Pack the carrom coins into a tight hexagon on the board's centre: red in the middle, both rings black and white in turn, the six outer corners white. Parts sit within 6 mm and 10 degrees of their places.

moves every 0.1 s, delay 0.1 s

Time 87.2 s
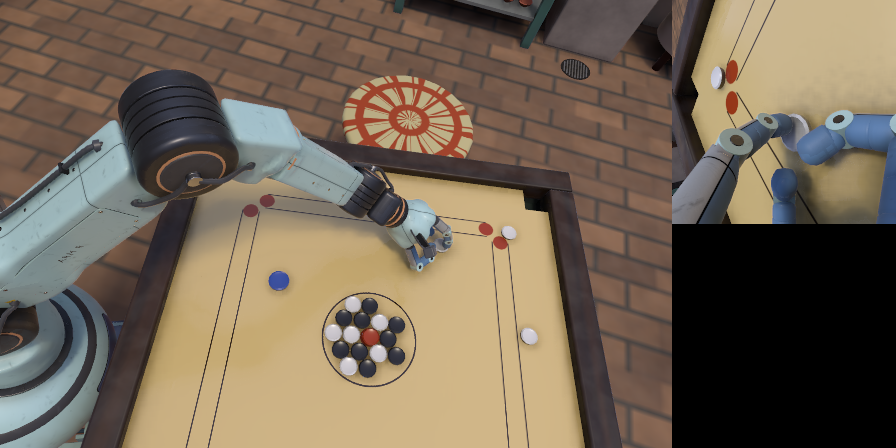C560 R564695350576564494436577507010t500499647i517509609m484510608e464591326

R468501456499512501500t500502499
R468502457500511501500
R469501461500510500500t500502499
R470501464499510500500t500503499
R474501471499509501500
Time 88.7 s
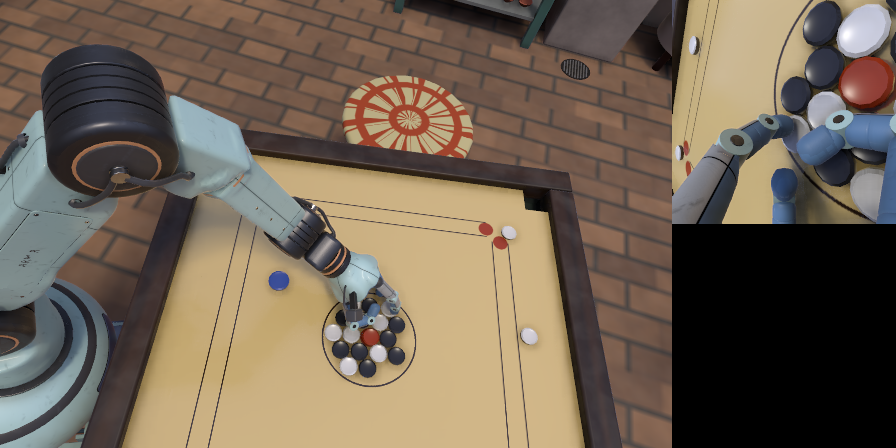C560 R540695320572565474440576524010t500501646i517509609m484510608e455579318

R508491505500499500500
R516494510500498500500t500499501
R528495518500497500500
R539494526500496500500
R545494530500495500500t500499501
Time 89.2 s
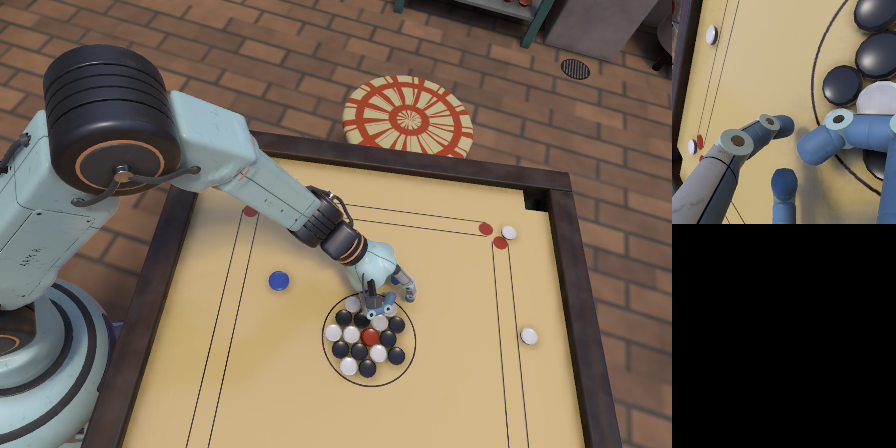C560 R551690327573565477439576521010t500501646i517509609m484510608e457581320

R546494530500494499500
R546495530500494499500
R545497530500494499500
R545499530500494499500
R546499530500494499500
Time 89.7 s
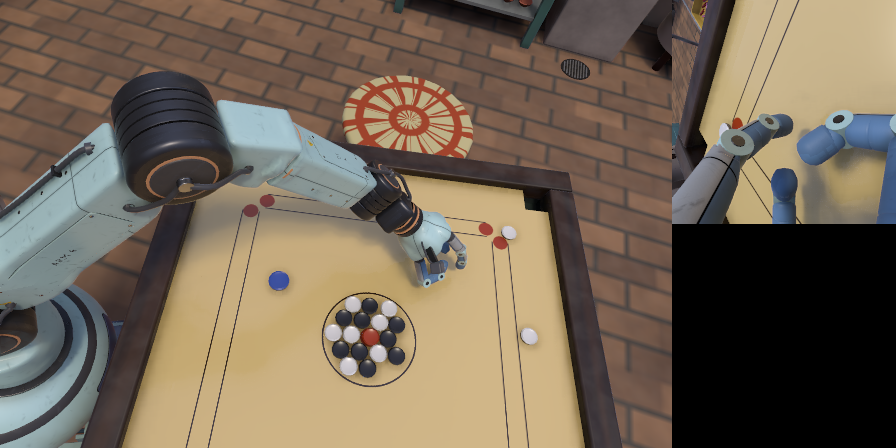C560 R574689342575564483437577515010t500500647i517509609m484510608e465591324

R545501530500494499500
R545502530500495499500
R545503529500495499500
R542503527500495499500
R531502520500496499500
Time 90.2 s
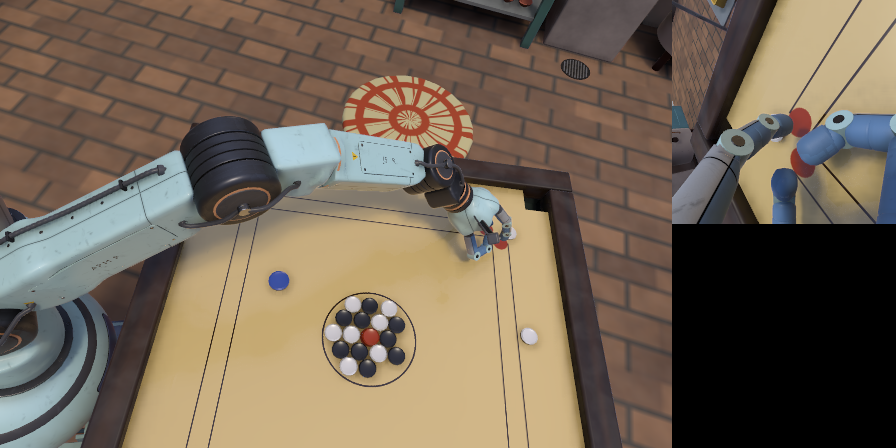C560 R600690360576564491436577508010t500500647i517509609m484510608e478619332

R520502513501497499500
R509501506
R503500502500499499500
hold
hold
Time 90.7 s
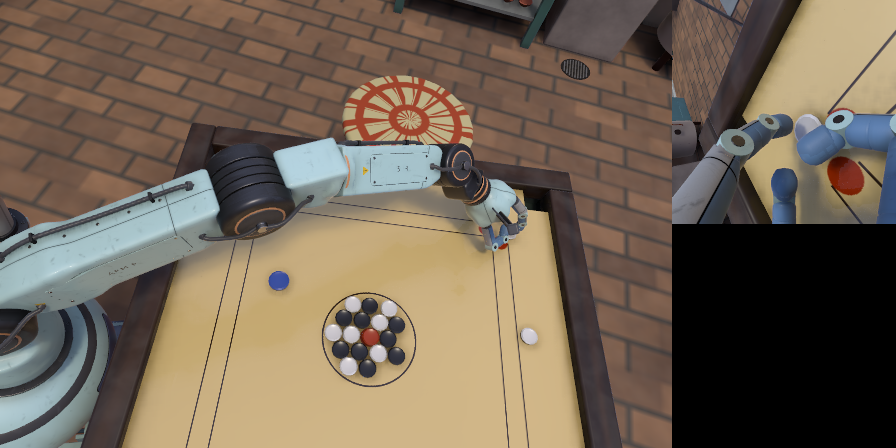C560 R605690364577564493437577507010t500500647i517509609m484510608e480628333

R500508500
R500515500
R500514500
R500509499
R497504495500501500500
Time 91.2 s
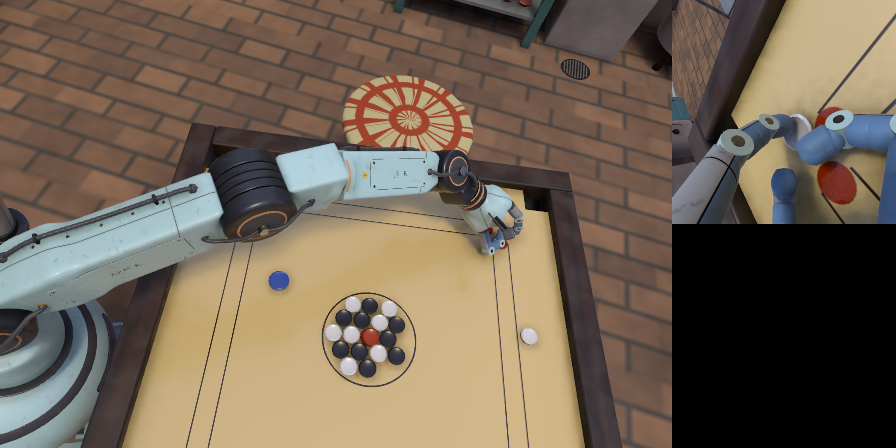C560 R605695364577563493437577507010t500500647i517509609m484510608e480630334

R493502489500502500500
R487501480500504500500t500502499
R480501471500505501500
R473501464500507501500t500503498
R470501462500508501500
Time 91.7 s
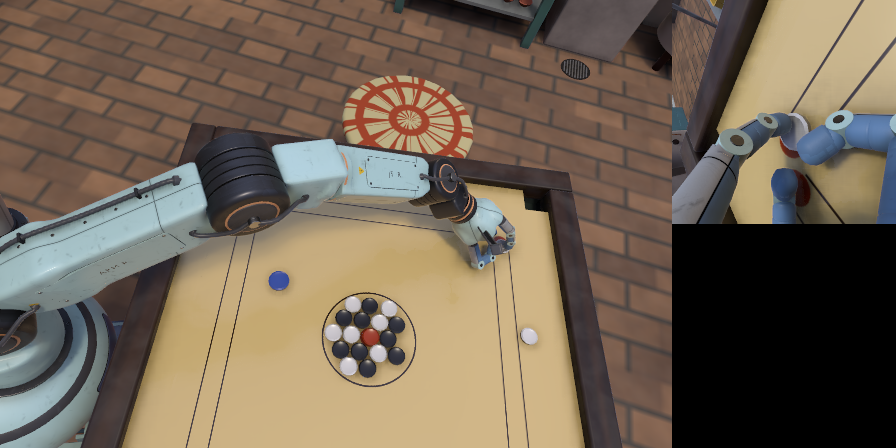C560 R596695351576563487438577512011t500499647i517509609m484510608e478615329

R468501462500508500500
R467501461500508500500
R465501462500508501500
R464501463500508501500t500503499
R464502464499509501500
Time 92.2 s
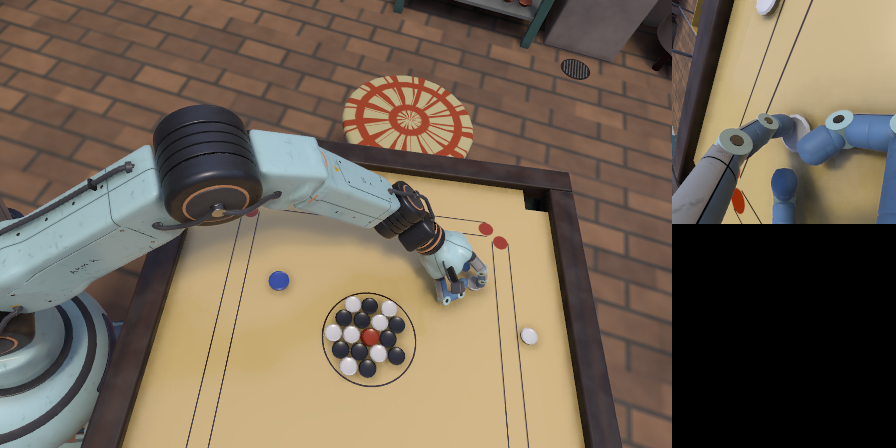C560 R580695333574563478440577520010t500500647i517509609m484510608e472601323

R464502465499509501500
R463502466500508501500
R463501467500508501500
R464501470500508501500
R466502474500508501500
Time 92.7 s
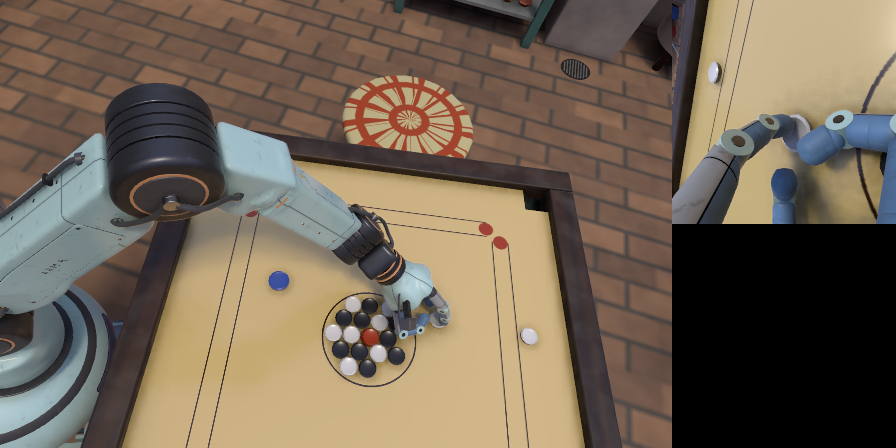C560 R558695312570563467444577529010t500500647i517509609m484510608e463587317

R472502480500506501500
R477502485500505501500t500502498
R484502491
R491501496499502501500
R496501499
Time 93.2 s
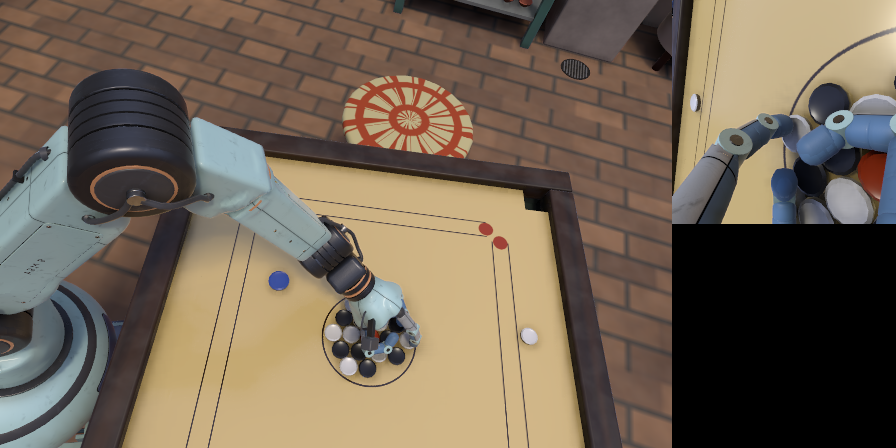C560 R547695305567564462445577533010t500500646i517509609m484510608e459582315

R500501500500501500500
hold
hold
R502501500t500502500
R504501500
hold
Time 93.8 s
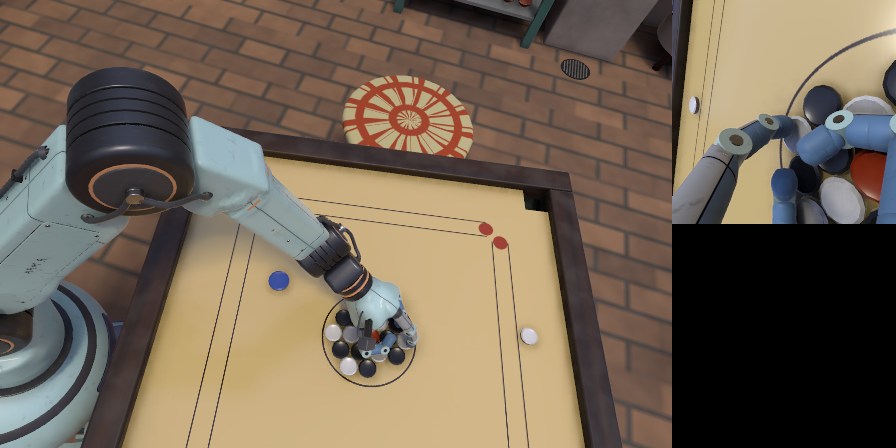C560 R547695305567564461446577533010t500501646i517509609m484510608e459582315

Rt500501500
R501496501
R502491501
R508491501
R516494501t500499500
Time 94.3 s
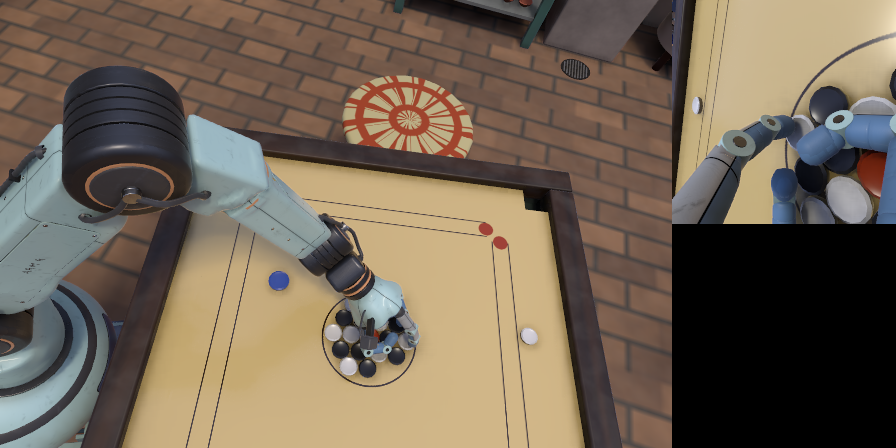C560 R547693305567564461445577533011t500502646i517509609m484510608e459581315

R528494502
R539493503
R546493503t500499500
R548494503500500499500
R549496504
